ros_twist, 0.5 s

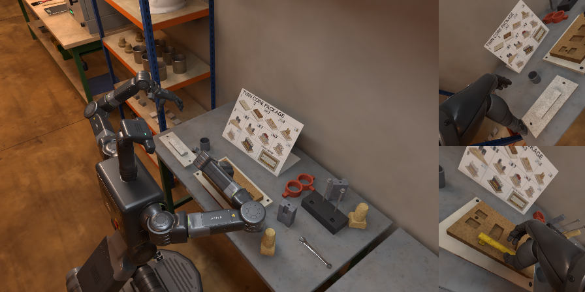R 421 -43 968, 0 1 -100, 100 2 0, 26, tips 16 26 124, 23 68 125, 6 67 125, -10 40 66, -22 40 58. L 397 390 1097, 0 0 -100, -95 31 0, 96, tips 15 12 123, 21 -106 124, 4 -106 125, -13 -107 122, -28 -104 102. Base. Camera -183 -910 2185, 41 60 -69, 83 -56 0

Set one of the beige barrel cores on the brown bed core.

right_twist: {linear: {x: 0.008, y: -0.155, z: 0.117}, angular: {x: -0.01, y: 0.00, z: 0.53}}
right_gripper: {position: 0.059}
right_thumb: {thumb_x: -0.001, thumb_y: -0.033, thumb_z: 0.000}
right_index: {index_x: -0.001, index_y: 0.032, index_z: -0.001}
right_middle: {middle_x: 0.000, middle_y: 0.032, middle_z: 0.000}
right_ring: {ring_x: 0.000, ring_y: 0.000, ring_z: 0.000}
right_little: {little_x: 0.001, little_y: -0.002, little_z: 0.001}
left_twist: {linear: {x: 0.000, y: -0.001, z: 0.000}, angular: {x: 0.00, y: 0.00, z: 0.00}}
left_gripper: {position: 0.096}
left_thumb: {thumb_x: 0.000, thumb_y: 0.000, thumb_z: 0.000}
left_index: {index_x: 0.000, index_y: 0.000, index_z: 0.000}
left_middle: {middle_x: 0.000, middle_y: 0.000, middle_z: 0.000}
left_ring: {ring_x: 0.000, ring_y: 0.000, ring_z: 0.000}
left_little: {little_x: 0.000, little_y: 0.000, little_z: 0.000}
cmd_vel: {linear: {x: 0.000, y: 0.000}, angular: {z: 0.000}}
